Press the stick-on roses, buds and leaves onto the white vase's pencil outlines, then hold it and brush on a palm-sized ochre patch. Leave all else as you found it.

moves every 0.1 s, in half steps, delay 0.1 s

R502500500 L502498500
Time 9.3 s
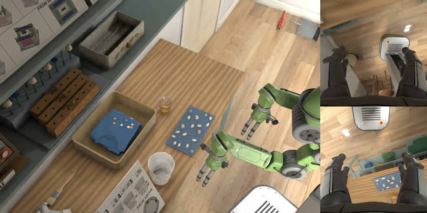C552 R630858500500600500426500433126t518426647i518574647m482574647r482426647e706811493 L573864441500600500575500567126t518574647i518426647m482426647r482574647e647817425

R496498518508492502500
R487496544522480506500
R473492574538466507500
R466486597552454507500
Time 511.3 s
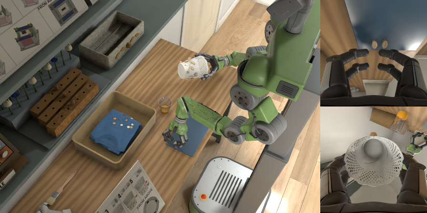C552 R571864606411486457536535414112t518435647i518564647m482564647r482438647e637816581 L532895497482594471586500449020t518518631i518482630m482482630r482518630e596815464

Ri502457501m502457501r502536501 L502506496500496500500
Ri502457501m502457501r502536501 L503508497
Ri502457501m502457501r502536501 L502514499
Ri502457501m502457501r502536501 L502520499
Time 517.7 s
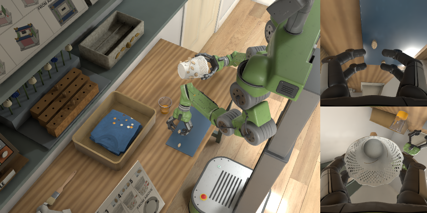C552 R571864606411486457536535414112t518436647i518564647m482564647r482438647e637816581 L538895516485594469590500457033t519524631i518476630m482476630r482524630e589814474

Ri502457501m502457501r502536501 L502518493
Ri502457501m502457501r502536501 L502522493t500496500i500505500m500505500r500495500
Ri502457501m502458501r502536501 L502520496t500497500i500505500m500505500r500495500
Ri502457501m502458501r502536501 L500514497i500505500m500505500r500495500
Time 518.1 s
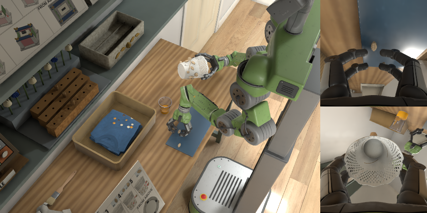C552 R571864606411486457536535414112t518436647i518564647m482564647r482438647e637816581 L538899515485594469590500457023t519519631i518481630m482481630r482519630e589816474

Ri502457501m502458501r502536501 L500508500t500497500i500505500m500505500r500495500
Ri502457501m502457501r502536501 Lt500497500i500505500m500505500r500495500
Ri502457501m502457501r502536501 Lt500496500i500505500m500505500r500495500
Ri502457501m502458501r502536501 Lt500496499i500505500m500505500r500495500
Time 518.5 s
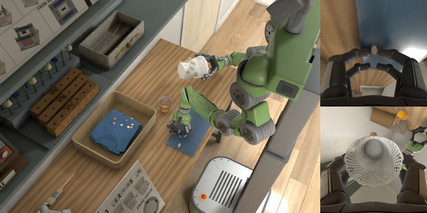C552 R571864606411486457536535414112t518436647i518564647m482564647r482438647e637816581 L538900515485594469590500457013t519516631i518487630m482487630r482513630e588816474

Ri502457501m502458501r502536501 Lt500496500i500505500m500505500r500495500
Ri502457501m502458501r502536501 Lt500501500i500500501m500505500r500495500
Ri502457501m502457501r502536501 Li500499500m500505500r500495500
Ri502457501m502457501r502536501 Lt500499499i500503498m500501499r500499499
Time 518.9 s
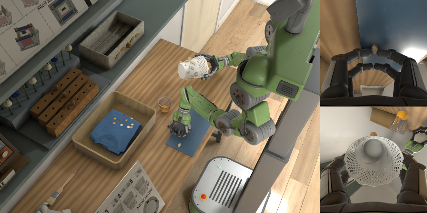C552 R571864606411486457536535414112t518436647i518564647m482564647r482438647e637816581 L538900515485594469590500457009t519514631i518489631m482492630r482508631e589816474

Ri502457501m502458501r502536501 Lt500495498i500507497m500504497r500496497
Ri502457501m502458501r502536501
Ri502457501m502458501r502536501 Li500507497
Ri502457501m502458501r502536501 Lt500495497i500508496m500505497r500495497
Ri502457501m502458501r502536501 L502498496t500495498m500504498
Ri502457501m502458501r502536501 Li500507496r500496498
Ri502457501m502458501r502536501 L500494497i500508496
Ri502457501m502458501r502536501 L500490497
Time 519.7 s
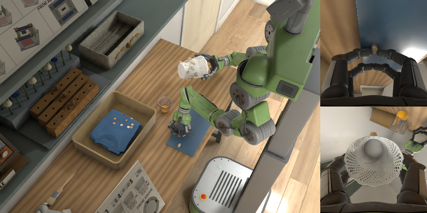C552 R571864606411486457536535414112t518436647i518564647m482564647r482438647e637816581 L538900515485594469590500457008t519513631i518489631m482494629r482506629e589816474

Ri502457501m502458501r502536501 L502486499
Ri502457501m502458501r502536501 L502464506500502500500
Ri502457501m502458501r502536501 L501436520501506502500
Ri502457501m502458501r502536501 L504414541501512502500
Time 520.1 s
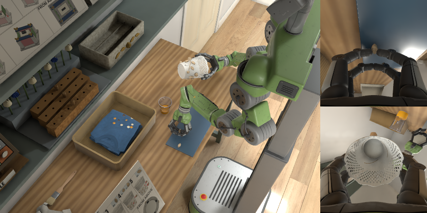C552 R571864606411486457536535414112t518436647i518564647m482564647r482438647e637816581 L538895516485594469590500456008t519513631i518489631m482494629r482506629e589814474

Ri502457501m502458501r502536501 L508406562501518502500t500495497i500509495m500505497r500495497
Ri502457501m502458501r502536501 L510408580501522502500t500494496i500510494m500506496r500494496
Ri502457501m502458501r502536501 L510414589501522502500t500493496i500511493m500507496r500492496
Ri502457501m502458501r502536501 L509418594504524502500i500512493
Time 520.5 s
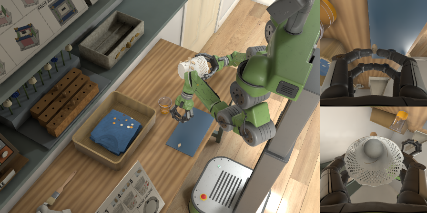C552 R571864606411486457536535414112t518436647i518564647m482564647r482438647e637816581 L540876530479594473583502445008t519513631i518489631m482494629r482506629e587808480

Ri502457501m502458501r502536501 L511420596504524502500t500496497i500508495m500504498r500496498
Ri502457501m502458501r502536501 L512424597504524502500i500508496
Ri502457501m502458501r502536501 L512426600503526503500
Ri502457501m502458501r502536501 L512428600503526503500
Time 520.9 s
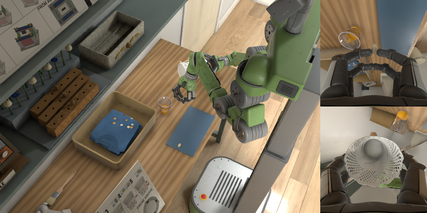C552 R571864606411486457536535414112t518436647i518564647m482564647r482438647e637816581 L541862548475594478574505433008t519513631i518490631m482494629r482506629e585803489

Ri502457501m502458501r502536501 L513430602504526502500i500507496
Ri502457501m502458501r502536501 L511434603504526502500
Ri502457501m502458501r502536501 L511438606504528502500i500508496
Ri502457501m502458501r502536501 L511448606505528503500t499495497i500509495m500505497r500495497
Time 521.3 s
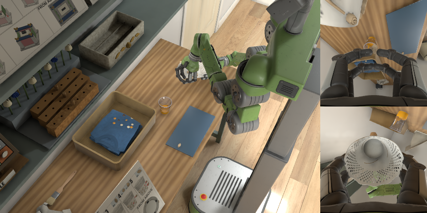C552 R571864606411486457536535414112t518436647i518564647m482564647r482438647e637816581 L544847572469594485559507419008t519513631i518490631m482494629r482506630e583794509

Ri502457501m502458501r502536501 L511464603505528503500t499494497i500510494m500506497r500494497
Ri502457501m502458501r502536501 L509488576505522503500t500493496i500511493m500507496r500493496
Ri502457501m502458501r502536501 L506510542504514502500t500492496i500512492m500509495r500492495
Ri502457501m502458501r502536501 L502518514t500491495i500514491m500510494r500490494
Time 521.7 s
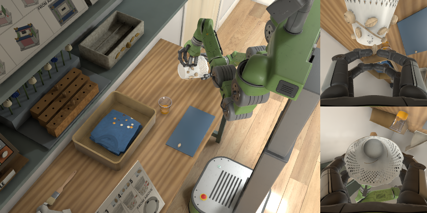C552 R571864607411486457536535414112t518436647i518564647m482564647r482438647e637816581 L545841591465594493544510411008t518513631i518490631m482494629r482506629e583790520

Ri502457501m502458501r502536501 L501512502503504500500t500493496i500511493m500507496r500493496
Ri502457501m502458501r502536501 Lt500495498i500508496m500504498r500496498
Ri502457501m502458501r502536501 Lt500496498i500507496m500503498
Ri502457501m502458501r502536501 L500498497
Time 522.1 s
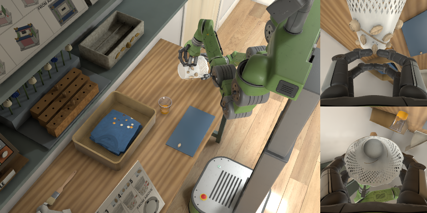C552 R571864606411486457536535414112t518436647i518564647m482564647r482438647e637816581 L546844593465594495542510410008t518513631i518490631m482494629r482506630e583791520

Ri502457501m502458501r502536501
Ri502457501m502458501r502536501
Ri502457501m502458501r502536501
Ri502457501m502458501r502536501
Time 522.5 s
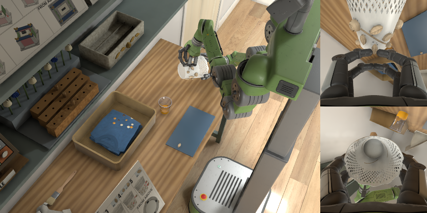C552 R571864607411486457536535414112t518436647i518564647m482564647r482438647e637816581 L545844593465594495542511410008t518513631i518490631m482494629r482506630e583791520

Ri502457501m502458501r502536501 L500498494
Ri502457501m502458501r502536501 L500498494
Ri502457501m502458501r502536501
Ri502457501m502458501r502536501
Ri502457501m502458501r502536501
Ri502457501m502458501r502536501 L500502497500498500500
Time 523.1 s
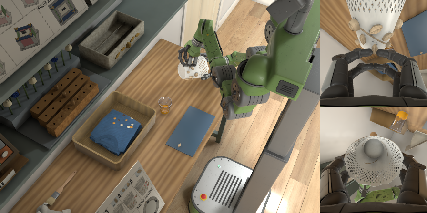C552 R571864606411486457536535414112t518436647i518564647m482564647r482438647e637816581 L545844592465594495542511410008t518513631i518490631m482494629r482506630e583791520

Ri502457501m502458501r502536501 L497510497502496499500
Ri502457501m502458501r502536501 L497516497504494499500
Ri502457501m502458501r502536501 L499514498
Ri502457501m502458501r502536501 L500508497
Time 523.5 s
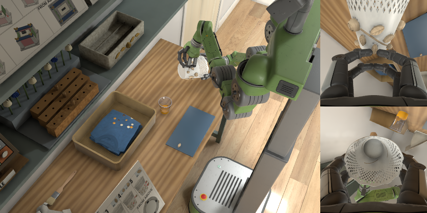C552 R571864606411486457536535414112t518436647i518564647m482564647r482438647e637816581 L545846593466594495545512411008t518513631i518490631m482494629r482506630e583792520

Ri502457501m502458501r502536501
Ri502457501m502458501r502536501
Ri502457501m502458501r502536501
Ri502457501m502458501r502536501
Ri502457501m502458501r502536501 Lt500497498i499505497m500503499r500498499
Ri502457501m502458501r502536501 L502498496t500499500i500501500m500501500r500499500
Ri502457501m502458501r502536501 L502496496t500501500i500499500m500499500r500501500
Ri502456501m502458501r502536501 Lt500502500i500498500m500498500r500501500
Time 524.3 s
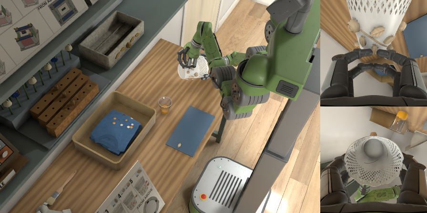C552 R571864606411486457536535414112t518436647i518564647m482564647r482438647e637816581 L545847593466594495545512411008t518513631i518490631m482494630r482507630e583792520

Ri502457501m502458501r502536501 L500496494t500503500i500497500r500502500
Ri502457501m502458501r502536501 L501492492t500506500i500493500m500491500r500509500
Ri502457501m502458501r502536501 L501488489t500504499m500490500r500510500
Ri502457501m502458501r502536501 L504492481t500502499i500495499
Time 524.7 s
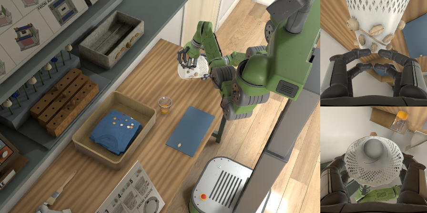C552 R571864606411486457536535414112t518436647i518564647m482564647r482438647e637816581 L545846592466594495545512411017t518518631i518485631m482488630r482512630e583792519

Ri502457501m502458501r502536501 L508498478m500496501
Ri502457501m502458501r502536501 L506506482
Ri502457501m502458501r502536501 L504506492
Ri502457501m502458501r502536501 L500508497
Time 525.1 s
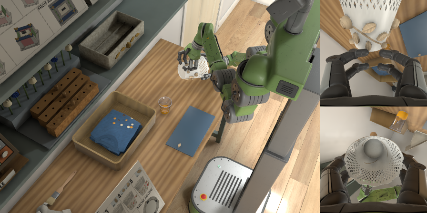C552 R571864606411486457536535414112t518436647i518564647m482564647r482438647e637816581 L546846589466594495545512411021t518519630i518482630m482482631r482518630e583794516

Ri502457501m502458501r502536501 L500508500
Ri502456501m502458501r502536501
Ri502456501m502458501r502536501 L503500497i500500501
Ri502456501m502458501r502536501 L502492496
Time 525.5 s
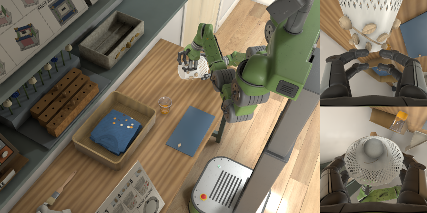C552 R571864607411486457536535414112t518436647i518564647m482564647r482438647e637816581 L545847589466594495545512411021t518519630i518482630m482482631r482518630e583794516

Ri502456501m502458501r502536501 L502488499t500499500
Ri502457501m502458501r502536501 L500490506
Ri502457501m502458501r502536501 L496496511
Ri502457501m502458501r502536501 L496506508
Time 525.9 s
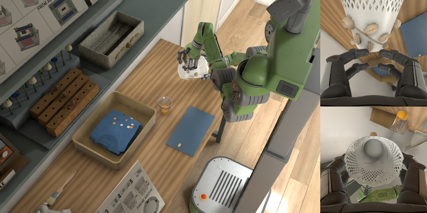C552 R571864606411486457536535414112t518436647i518564647m482564647r482438647e637816581 L545846591466594495545512411020t518518630i518482631m482482631r482518630e583792518

Ri502457501m502458501r502536501 L500508503
Ri502457501m502458501r502536501
Ri502457501m502458501r502536501 L502500496
Ri502457501m502458501r502536501
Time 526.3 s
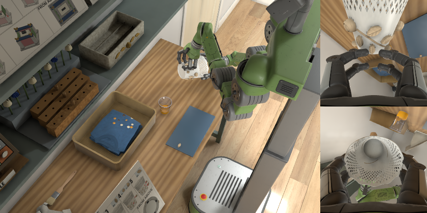C552 R571864607411486457536535414112t518436647i518564647m482564647r482438647e637816581 L545847591466594495545512411020t518518630i518482631m482482631r482518630e583793519

Ri502457501m502458501r502536501
Ri502457501m502458501r502536501
Ri502457501m502458501r502536501
Ri502457501m502458501r502536501
Ri502457501m502458501r502536501
Ri502457501m502458501r502536501 L502498493
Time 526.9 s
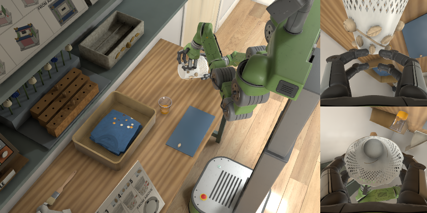C552 R571864606411486457536535414112t518436647i518564647m482564647r482438647e637816581 L545847591466594495545512411020t518518630i518482631m482482631r482518630e583793519

Ri502457501m502458501r502536501 L504496492
Ri502457501m502458501r502536501 L504496492
Ri502457501m502458501r502536501 L505498493
Ri502457501m502458501r502536501
